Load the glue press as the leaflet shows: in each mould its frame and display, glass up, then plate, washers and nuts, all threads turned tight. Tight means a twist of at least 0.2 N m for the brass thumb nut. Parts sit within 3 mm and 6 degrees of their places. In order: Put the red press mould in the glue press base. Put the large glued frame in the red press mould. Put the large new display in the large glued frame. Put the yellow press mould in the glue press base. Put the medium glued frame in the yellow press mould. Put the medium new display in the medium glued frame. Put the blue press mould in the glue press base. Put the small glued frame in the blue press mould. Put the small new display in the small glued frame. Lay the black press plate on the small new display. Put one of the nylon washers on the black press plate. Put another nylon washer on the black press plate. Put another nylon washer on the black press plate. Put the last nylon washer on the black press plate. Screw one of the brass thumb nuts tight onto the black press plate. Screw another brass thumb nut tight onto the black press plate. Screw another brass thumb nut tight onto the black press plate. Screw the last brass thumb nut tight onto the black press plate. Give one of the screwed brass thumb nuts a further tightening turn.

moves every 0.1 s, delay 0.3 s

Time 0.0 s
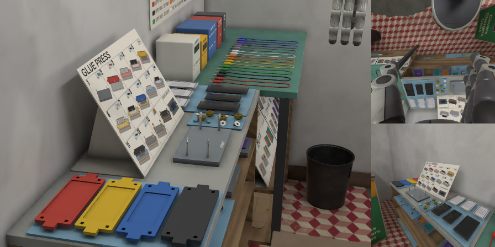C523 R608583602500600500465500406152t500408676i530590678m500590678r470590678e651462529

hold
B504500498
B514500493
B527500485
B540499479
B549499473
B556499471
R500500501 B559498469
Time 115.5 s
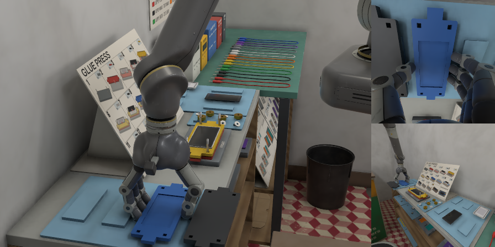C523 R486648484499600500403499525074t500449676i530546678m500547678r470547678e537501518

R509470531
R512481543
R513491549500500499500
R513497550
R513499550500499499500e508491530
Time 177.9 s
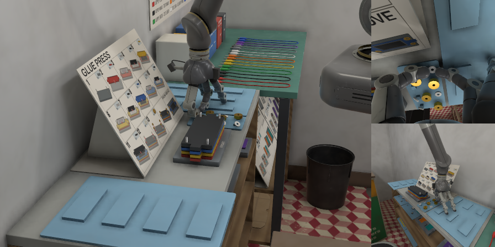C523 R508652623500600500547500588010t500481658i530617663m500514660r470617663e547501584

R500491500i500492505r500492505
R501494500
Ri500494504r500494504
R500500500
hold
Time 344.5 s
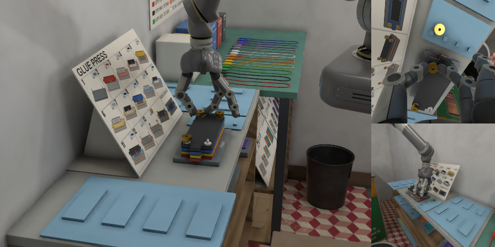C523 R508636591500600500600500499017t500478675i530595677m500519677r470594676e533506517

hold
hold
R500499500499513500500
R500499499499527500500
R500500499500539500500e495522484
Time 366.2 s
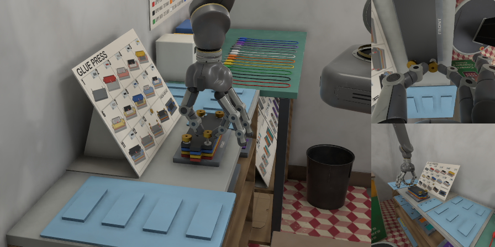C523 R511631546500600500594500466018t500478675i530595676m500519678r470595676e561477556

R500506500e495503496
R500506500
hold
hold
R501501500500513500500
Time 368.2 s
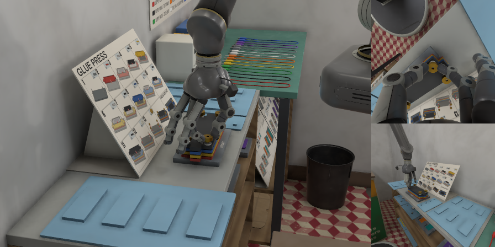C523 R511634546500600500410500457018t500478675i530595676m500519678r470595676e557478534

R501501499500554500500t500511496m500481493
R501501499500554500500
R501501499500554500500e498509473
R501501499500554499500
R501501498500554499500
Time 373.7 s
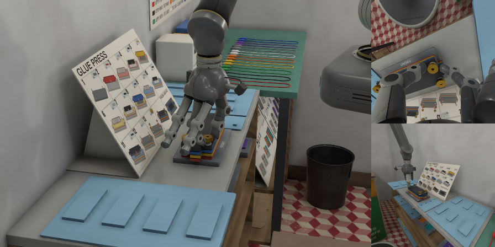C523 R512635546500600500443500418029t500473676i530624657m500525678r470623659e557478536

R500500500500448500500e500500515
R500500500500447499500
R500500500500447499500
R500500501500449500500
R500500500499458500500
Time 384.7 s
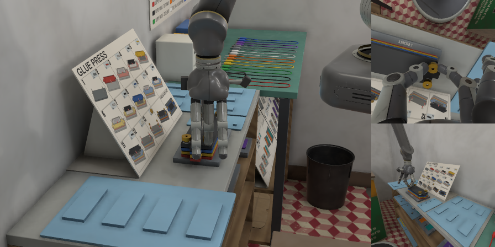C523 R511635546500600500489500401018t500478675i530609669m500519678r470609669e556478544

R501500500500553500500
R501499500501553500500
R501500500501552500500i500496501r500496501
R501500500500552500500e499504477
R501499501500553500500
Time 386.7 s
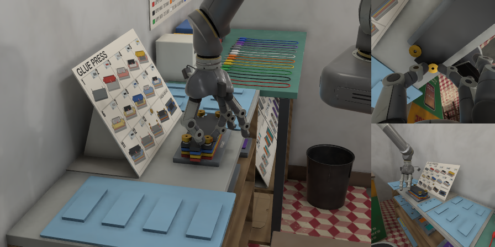C523 R511635546500600500590500543018t500478675i530594676m500519678r470594676e555497491

R500500500500553500500
R500500500500553500500e501528478
R500500500500551500500
R500499500500542500500
R500500500500531500500
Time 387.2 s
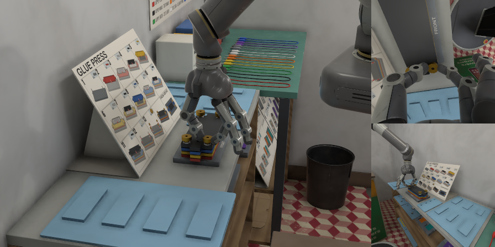C523 R511636546500600500583500444018t500478675i530594676m500519678r470594676e555510478

R500500500500517500500
hold
hold
Rt500518492m500471486
R500499500t500509497m500485495
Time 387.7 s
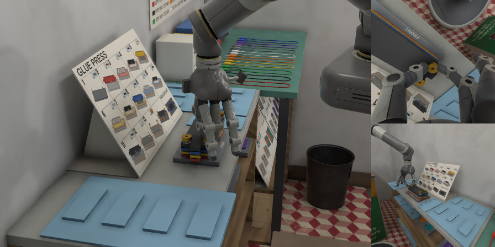C523 R511636546500600500536500407018t500478675i530594676m500519678r470594676e555520470

R500498500500498500500t500499500m500500501
R500499500500487500500t500498500m500501500
R500500500500474500500t500498500m500502500
R501501500500461500500t500497500m500503499
R501500500500451500500i500504498m500504500r500504498
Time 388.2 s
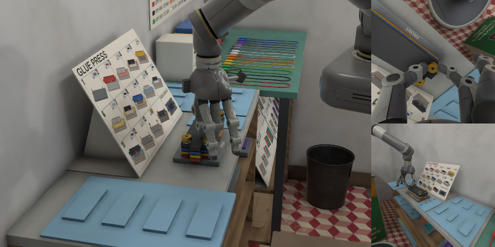C523 R511635546500600500540500409021t500476676i530594676m500520679r470594676e555520471

R500500500500447500500m500503499
R500500500500447500500
R500499501500447500500i500514493m500501500r500514493
R500499501500447500500i500518490r500519489e500477522
R500500500500447500500i500516490
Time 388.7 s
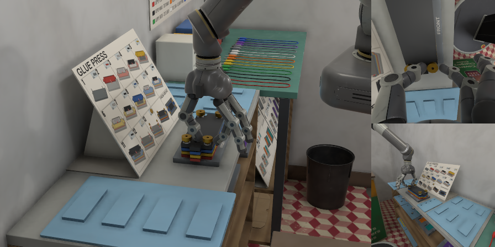C523 R511636546501600500596499471028t500473676i530597674m500524678r470597674e555509479

R500500500500447500500i500513490r500513491
R500499500499447500500i500510492r500510493e500480526
R501499500499447500500i500507495r500507494
R501500500500447500500r500503497
R500500500500447500500i500502498r500503497
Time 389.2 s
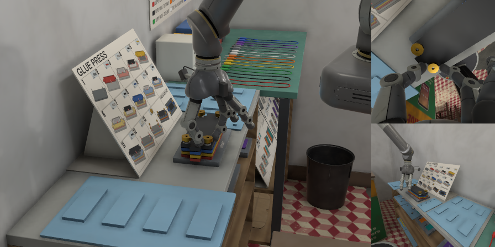C523 R511636546501600500573499568029t500473676i530618662m500525678r470619662e555496492

R500499500500447500500i500501499r500503497
R500499501500447500500e501488525
R501500501499447500500r500503497
R501500500499447500500r500503497
R500499500500448500500r500503497
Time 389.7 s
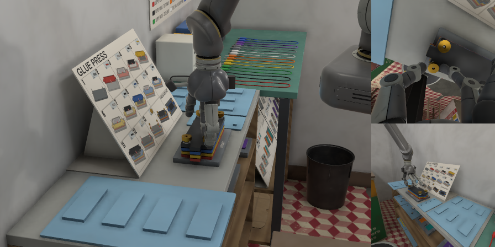C523 R511635546500600501477500597029t500473676i530624657m500525678r470620661e555486508

R500499500500448500500
R500500500500447500500r500503497e500495520
R500500501500447500500r500503497
R500500500500447499500r500503497
R500500500500448499500
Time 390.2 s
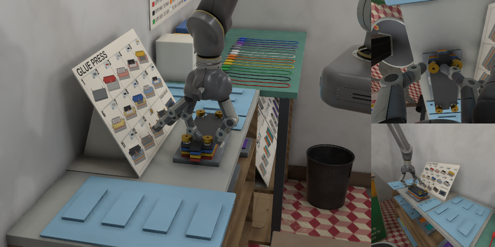C523 R511635546500600500404500529029t500473676i530625657m500525678r470618663e556481522

R500500500500448500500r500505496
R500500501500447500500r500506495
R501500501500447500500
R500500500499448500500r500505496e501499517
R500500500499448499500r500505496
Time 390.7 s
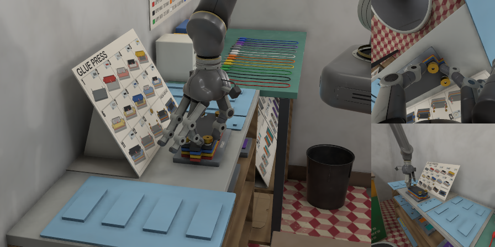C523 R511636546500600500427500432028t500473676i530625657m500525678r470617664e556479534

R500500500500447500500r500505496
R500500500500447500500r500503497
R500500500500447500500
R500500500500447500500
R500500500500449500500
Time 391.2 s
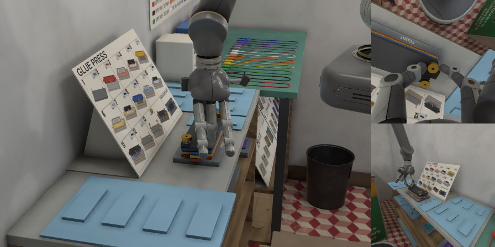C523 R511636546500600500523500403028t500473676i530625657m500525678r470623659e556478544

R500500501500458500500
R500500501500469500500e501501508
R500500500500484500500
R500500499500496500500
hold
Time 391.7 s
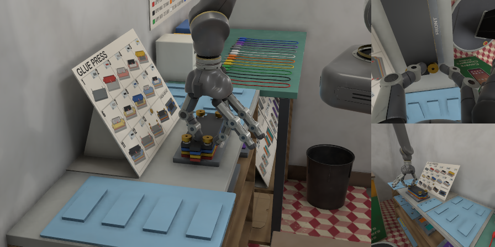C523 R511636546500600500592500460028t500473676i530625657m500525678r470624657e557479554

hold
R500499500500501500500t500504500m500495500
R500499500500502500500
R501499500500503500500t500504500m500495500
R500500501500505500500t500504500m500495500
R500500500500514500500t500503499m500494498
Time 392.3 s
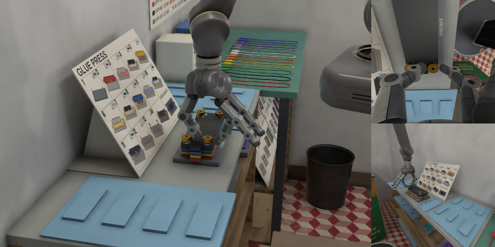C523 R511635546500600500595500468027t500473676i530625657m500524678r470624657e557479554

R500500500500526500500t500510496i500494505m500482493r500494505
R500500500500539500500t500518493i500493506m500472487r500493506
R500500500500549500500t500520492i500492506m500469485r500492506
R500500500500552500500t500520492i500492506r500492506
R500499500500553500500i500492506r500492506e499498480
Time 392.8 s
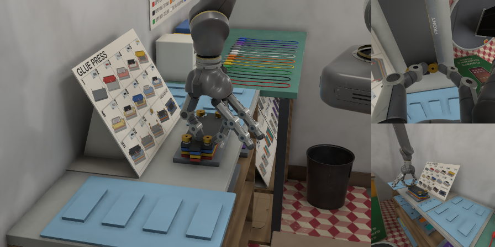C523 R511635546500600500584500446020t500477676i530624658m500520678r470623658e557479552

R500499501500553500500i500492505r500492505
R500500500500552500500i500492505m500469485r500492505
R500499500501552500500i500492505r500492505
R500499501501553500500i500492505r500492505
R500500501500553500500i500492505r500492505e500501479
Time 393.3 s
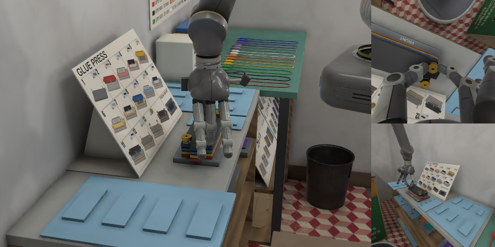C523 R511636546501600500500500400018t500478675i530611667m500519678r470611668e556478543

R501500501500552500500i500492504r500493504
R501499501501552500500
R501499501501553500500
R501500501500553500500i500498501
R501500501500552500500
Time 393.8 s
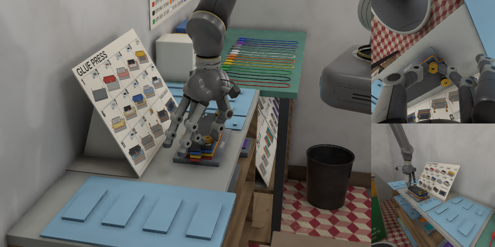C523 R511636546500600500414500449017t500478675i530599675m500519678r470599675e556479532

R501499500500552500500e499506475
R501500500500553500500
R501500500500553500500
R501499500500551500500
R501500500500542499500
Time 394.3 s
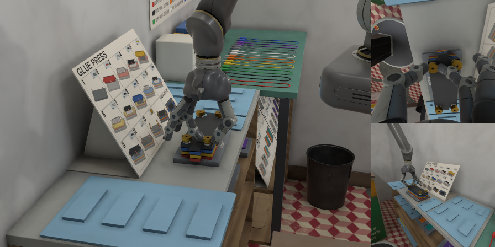C523 R511636546500600500412500548017t500478675i530595676m500519678r470597676e555481520

R501500500500531499500
R501499500500516500500
hold
R501500500500500500500
hold
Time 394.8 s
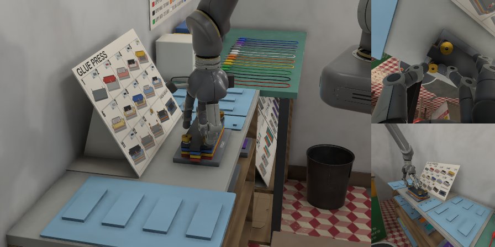C523 R511636546500600500481500598017t500478675i530595676m500519678r470597676e554486509

R501499500
hold
R501499500500500500500
R501499500500510500500
R501500500500523500500e500507486
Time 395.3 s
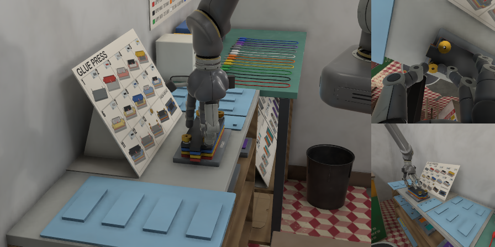C523 R511636546500600500485500599017t500478675i530595676m500519678r470597676e555486509

R501500500500536500500
R501499500500546500500
R501500500500543500500
R501500500500534500500
R501499500500520500500
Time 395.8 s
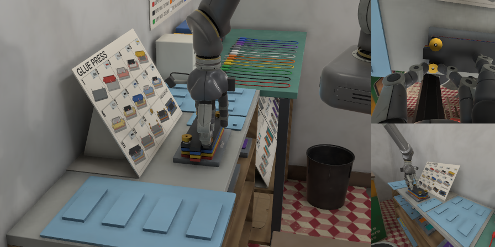C523 R511636546500600500527500596017t500478675i530595676m500519678r470597676e555489503

R501499500500507500500
hold
hold
R501499499500512500500
R501499499500527500500e500512483
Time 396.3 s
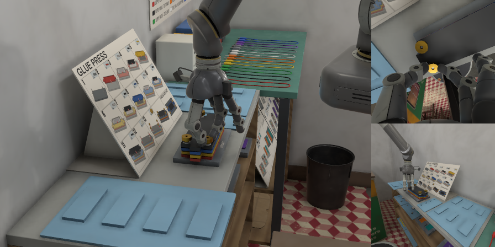C523 R511636546500600500566500575017t500478675i530595676m500519678r470597676e555493496

R501500500500539500500
R501500499500546500500
R501499499500542500500
R501499500500532500500
R500500500500517500500
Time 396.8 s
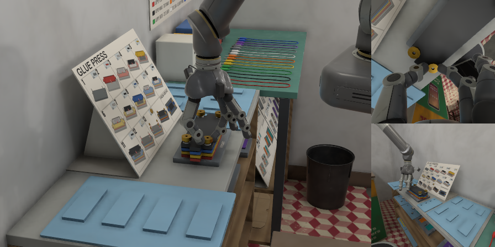C523 R511636546500600500593500537017t500478675i530595676m500519678r470597676e554498489

hold
hold
R501499499500512500500
R501499499500527500500
R501500499500540500500
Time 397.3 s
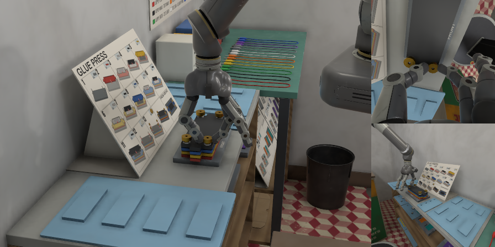C523 R511636546500600500600500498017t500478675i530595676m500519678r470597676e554504483

R500500500500547500500
R500499500500542500500
R500499500500532500500
R500500500500517500500
R500499500500505501500
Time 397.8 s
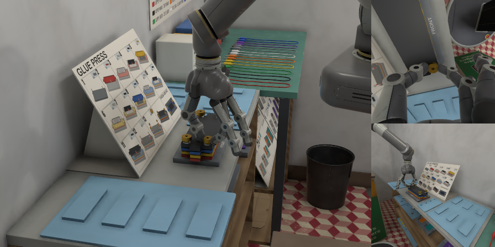C523 R511636546501600500579500438017t500478675i530595676m500519678r470597676e555511477

hold
R500500500500500500500
Rt500515494m500476490
R500499500t500505498m500492497
R500498500500498500500t500499500m500501500
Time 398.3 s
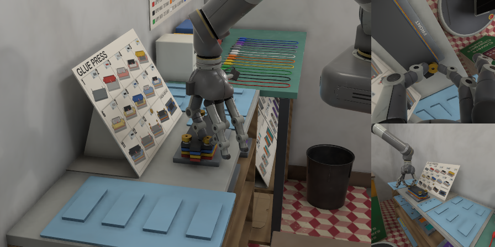C523 R511636546500600500563500422017t500478675i530595676m500519678r470597676e555515473

R500499500500487500500t500498500m500502500e501497502
R500500500500474500500t500497500m500503500
R500500500500461500500t500497500
R500500500500451500500
R501500500500447500500
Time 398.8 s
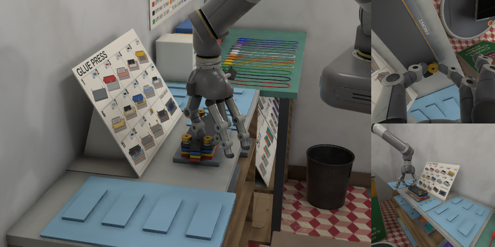C523 R511636546500600500574500432022t500476676i530595676m500522678r470597676e555515474

R501499500500447500500i500508496m500502500r500508496
R500499500500447500500i500517491r500516491
R500500500500447500500i500519489r500520487
R500500500500447500500t500499500i500516489r500516488e499480525
R500499500499447500500i500512491r500512490
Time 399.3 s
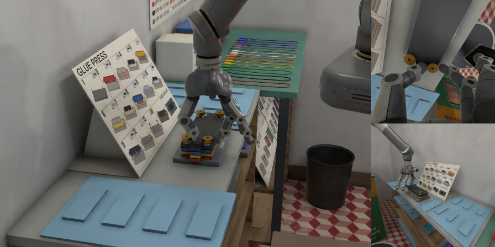C523 R512636546500600500598500522027t500473676i530599674m500524678r470601674e555502485

R500499500499447500500i500510492r500508493
R500500501500447500500r500505496
R501500500500447500500i500503497e501487524
R500499499500447500500i500502498r500501499
R500499500500448500500
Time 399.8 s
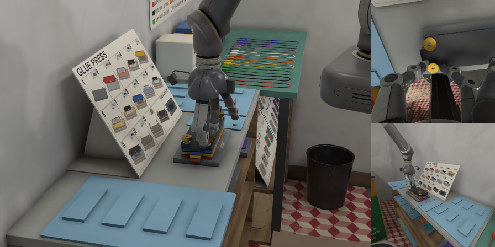C523 R511636546500600500530500595029t500473676i530622659m500525678r470623658e554490500

R500500501500448500500
R501500501499447500500
R501500500499447500500
R500500500500448500500e500494520
R500500500500449500500
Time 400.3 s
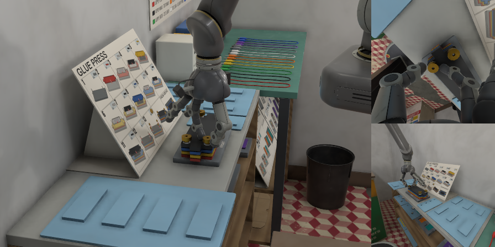C523 R511636546500600500432500574029t500472676i530625657m500525678r470624657e555483514

R500499500500458500500
R500500501500469499500
R500500500500483499500
hold
hold
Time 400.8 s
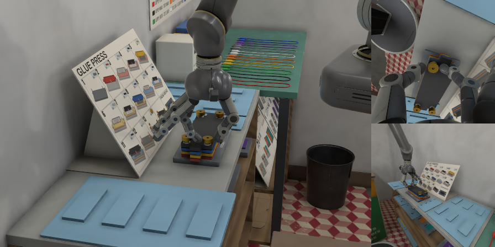C523 R511636546500600500400500490029t500472676i530625657m500525678r470625657e555480527

hold
R500500501500502500500t500504500m500495500
hold
R500500500500502500500t500504500m500495500
R500500500500505500500t500504500m500500499
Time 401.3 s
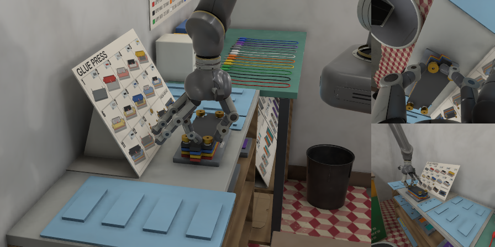C523 R511636546501600500402501481029t500473676i530625657m500525678r470625657e555480528

R500500500500515500500t500503499m500495498
R500500500500527500500t500510496i500495505m500482493r500495505
R500500500500540500500t500517493i500493506m500472488r500493506e500504482
R501500500500549500500t500519492i500493506m500469486r500493506
R501500500500544501500t500519492i500492506r500490508
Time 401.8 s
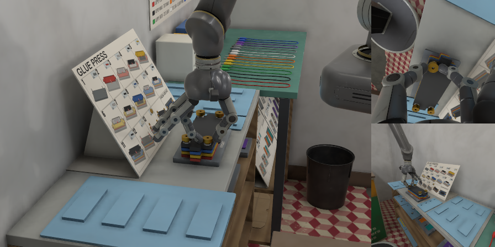C523 R511636546501600500400501500021t500477676i530625657m500521678r470624657e555480527

R501500500500532500500i500492506r500493505
R500499500500517500500i500492506
R500499500500505500500i500492505r500498502
Ri500492505
hold
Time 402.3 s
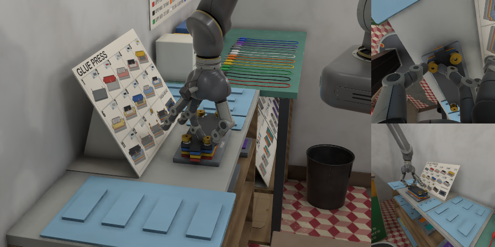C523 R511636546500600500426500567018t500478675i530613666m500519677r470609669e555482518

Ri500493504r500499501
Rr500496502
hold
Ri500497501r500498501
Rr500497502
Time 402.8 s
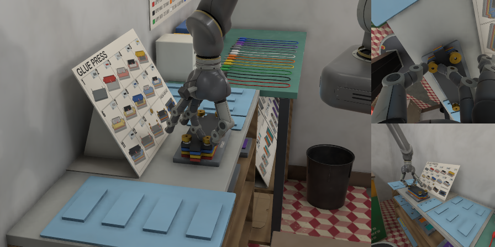C523 R511636546500600500427500568018t500478675i530602673m500519677r470608670e555482518

Ri500497501r500496502
Ri500496501m500471487r500497501
hold
R500499500500508500500i500498501r500497501
R500499500500520500500r500496502
R501499500500533500500r500495502e500506480
R500499500500545500500
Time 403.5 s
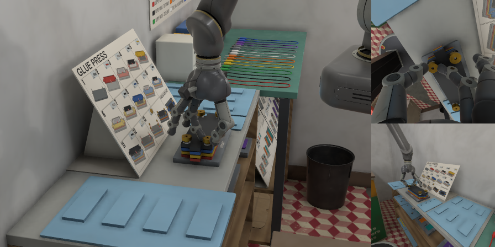C523 R511636546500600500426500568018t500478675i530595676m500519677r470600674e555482518

R500499500500546500500
R500499500500538500500
R500499500500525500500
R500500500500511500500
hold
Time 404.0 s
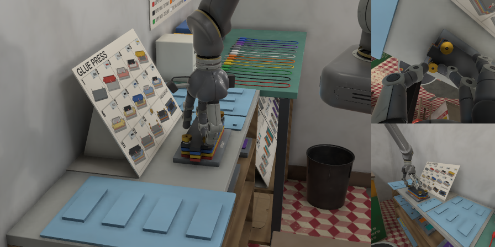C523 R511636546500600500483500598018t500478675i530594676m500519677r470595676e555486508

R502499501500501499500
hold
hold
R502500501500513500500
R502500501500528500500
